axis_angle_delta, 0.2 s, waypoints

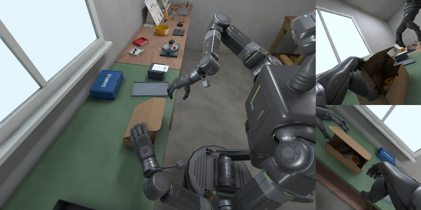R 426 -74 953, 6 3 -100, 98 18 7, 52, tips 15 14 124, 21 80 125, 4 80 125, -13 81 122, -27 83 109. L 533 168 920, 38 -70 -60, -44 44 -79, 79, tips 15 -3 123, 21 -97 125, 4 -95 126, -13 -96 121, -28 -97 106. Base. Camera 389 470 1489, 17 -64 -74, -97 -26 0

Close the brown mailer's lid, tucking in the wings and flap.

right position: -3.3 8.4 2.0; rotation: -0.31 0.94 -0.16 8.5; thumb: 0.0 0.0 0.0; index: 0.0 0.0 0.0; middle: 0.0 0.0 0.0; ring: 0.0 0.0 0.0
left position: 0.0 0.0 -0.7; rotation: -0.51 -0.75 -0.42 0.6; gripper: 9.4; thumb: -0.3 1.6 -0.3; index: 0.0 0.3 0.0; middle: 0.0 0.0 0.0; ring: 0.0 0.0 0.0; little: 0.0 0.0 0.0
base: 0.0 0.0 0.0
